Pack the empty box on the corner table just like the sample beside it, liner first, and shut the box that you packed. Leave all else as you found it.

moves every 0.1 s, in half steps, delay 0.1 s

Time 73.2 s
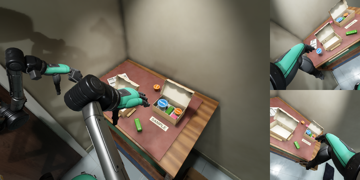C548 R488598315500600500572501570096t515488623i521606624m504606625r487607622l472604602e498579223 L416607362500600501429500429096t515512623i521394624m504394625r487393622l472396602e349626334

hold
B502500499
B505498496
B511496492
B517495488
B523493484
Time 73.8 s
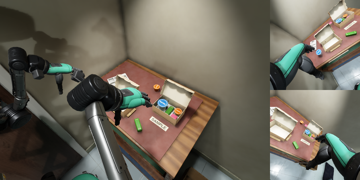C548 R491597315500600500573500569096t515488623i521606624m504606625r487607622l472604602e500579222 L420607363500600501428501430096t515512623i521394624m504394625r487393622l472396602e352626335

B527492480
B531490477
R502500499 B534489474
B537488472
B539487471
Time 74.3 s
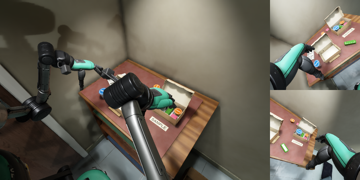C548 R512598313500600500578501563096t515488623i521606624m504606625r487607622l472604602e512579220 L445607367500600501423501436096t515512623i521394624m504394625r487393622l472396602e373626344

B541487470
B541486470
B541487469
L499498498 B540487470
B538488472
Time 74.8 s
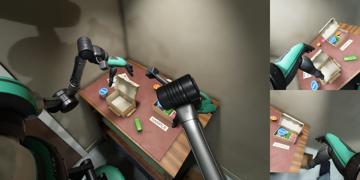C548 R540598308499600500584501553096t515488623i521606624m504606625r487607622l472604602e529579215 L480607368500600501416500445096t515512623i521394624m504394625r487393622l472396602e405626354

B535488474
B532490476
B528491479
B523493483
B518494487
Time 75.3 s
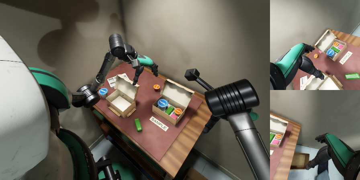C548 R561598301499600500589501546096t515488623i521606624m504606625r487607622l472604602e543579210 L507607367500600501412500453096t515512623i521394624m504394625r487393622l472396602e433626360

B513496491
B508498495
hold
hold
hold
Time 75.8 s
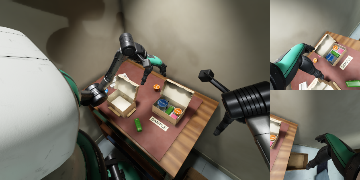C548 R567598300499600500590501544096t515488623i521606624m504606625r487607622l472604602e548579208 L514607366500600501411500455096t515512623i521394624m504394625r487393622l472396602e442626361

hold
hold
hold
hold
hold
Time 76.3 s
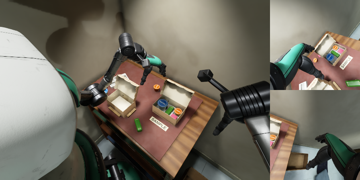C548 R567598300499600500590501544096t515488623i521606624m504606625r487607622l472604602e548579208 L514607366500600501411500455096t515512623i521394624m504394625r487393622l472396602e442626361

hold
Li499500500m500505500r500501500
Li497500500m500529496r500518501l500505503
Li495500500m501554477r501547490l503533506
Li495500500m502554460r502563461l507560489
Lm502533455r502546449l507559460
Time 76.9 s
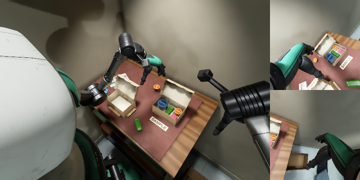C548 R567598300499600500590501544096t515488623i521606624m504606625r487607622l472604602e548579208 L514607366500600501411500455088t515512623i518394624m504423620r488414622l472405607e442626361

Lm501511470r501520456l502532454
Ll501507471
Lr501500493l501498488
Lr501500498
Lm500500499
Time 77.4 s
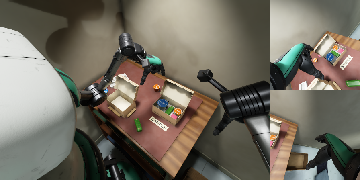C548 R567598300499600500590501544096t515488623i521606624m504606625r487607622l472604602e548579208 L514607366500600501411500455072t515512623i515395624m506456575r490460567l478462563e442626361

Lr500500499
Ll500500499
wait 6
L499498501500496500500i500502501
L493494513499480499500t500494502i500512502e485484524
L486490526497460500500t500489501i500517501e465458553
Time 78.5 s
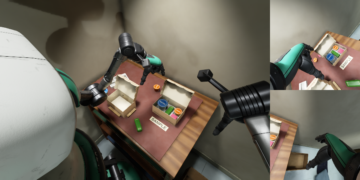C548 R567598300499600500590501544096t515488623i521606624m504606625r487607622l472604602e548579208 L514607367500600500412500453071t515512623i515395624m506456574r490460566l479461560e442626361

L478486537497444500500t500489501e447426580
L474484541497434500500t500488500i500510500e439396591
L471484541494430500500t500489500i500511500e441374587
L469482540494430500500t500488500i500513500e449364570
L471486539494434500500t500488500i500512500e460372547
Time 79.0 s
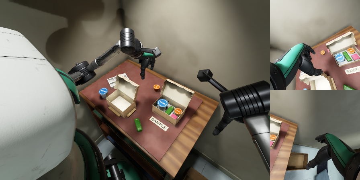C548 R567598300499600500590501544096t515488623i521606624m504606625r487607622l472604602e548579208 L508603376501600498449499414042t515495625i515418625m506456574r490460566l479461560e429604380

L472488534496440501500t500490500i500512500e471386530
L474490530496446501500t500490500i500512500e476402519
L475494529496448501500t500491500i500505500e485416510
L475496529496450501500t500490500i500505500e490428504
L474500530496450501500i500501500e490434502
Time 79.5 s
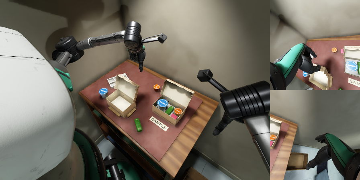C548 R567598300499600500590501544096t515488623i521606624m504606625r487607622l472604602e548579208 L501601384502600495498495400019t515479625i515433625m506456574r490460566l479461560e422576388

L472506534497448503500t500492498i501512497m500500499r500500499l500500499e492440500
Re500494497 L469510540497442503500t500499500i500502500m500500501r499500500l501500500e494444494
L464518549496436504500t500496499i500503499m500500501r499500500l501500500e496454493
L457532556494432506500t501481495i502514495m500500498r500500498l500500499e496474496
L454544564494430506500t500499500i499498500m501500500r501500500l500500501e496492499
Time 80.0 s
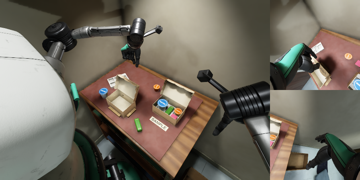C548 R567598299499600500590501544096t515488623i521606624m504606625r487607622l472604602e548578208 L494604393504600492543491410010t515472624i516439625m506456574r490460566l479461559e419561387

L452556570494430506500t500496499i500503499m500500499l500500499e497504500
L446568573493430507500t499509503i498489504m500500501r500500501l500500501e499512501
L445578574493430507500i499494502
L443584576494432506500m500500501
L442588577494434506500
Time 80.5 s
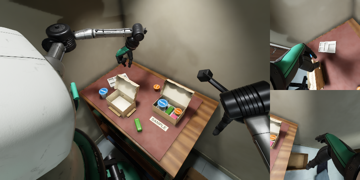C548 R567598300499600500590501544096t515488623i521606624m504606625r487607622l472604602e548578208 L479622413505599488591490460007t515469624i515438625m506456574r490460566l478461560e419562387

L442590574493436507500
L442592572494436509500
L446590564494436509500
L451584556496438507500
L467562540496448504500
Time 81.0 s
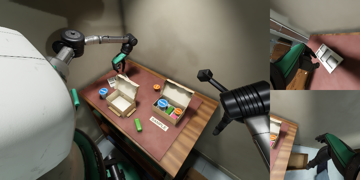C548 R567598300499600500590501544096t515488623i521606624m504606625r487607622l472604602e548578208 L464646431506599484598497518009t515471625i515437625m506456575r490460566l478461560e428569388

L482536521497462503500
L493516507500480503500
L496506501
L499502501
L499500501500500500500
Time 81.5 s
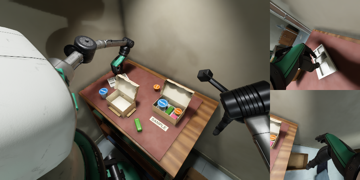C548 R567598300499600500590501544096t515488623i521606624m504606625r487607622l472604602e548578208 L461653435507599484591500541009t515471625i515437625m506456575r490460566l478461560e438577387

hold
hold
hold
L503520497500502500500
L506542494
L506548494
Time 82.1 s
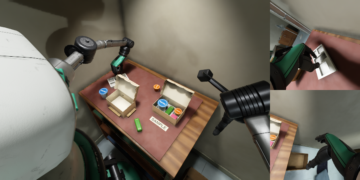C548 R567598299499600500590501544096t515488623i521606624m504606625r487607622l472604602e548578208 L461655435507598484591500540009t515471625i515437625m506456575r490460566l478461560e439578387

L503540497
L500530497
L500522497
L499512499
hold
